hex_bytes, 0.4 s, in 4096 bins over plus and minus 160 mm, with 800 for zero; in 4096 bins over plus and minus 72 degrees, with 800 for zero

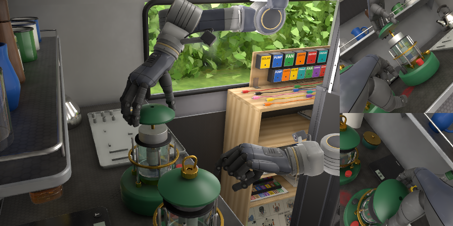R -40 273 624, 1 100 -3, -73 -2 -68, 96, tips 15 -14 122, 21 99 124, 4 100 125, -12 97 122, -28 91 108. L 131 415 576, -64 77 6, 76 64 -7, 29, tips 15 -16 124, 15 -77 125, 6 -44 74, -10 -40 66, -21 -39 59. Base. Camera 503, 0 40 92, 100 0 0

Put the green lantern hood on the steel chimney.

7EF7FF93180080080021F800800800800800800800800800800800800800800800800800800800800800B33800800800800800800800800800800800800800800800800800800
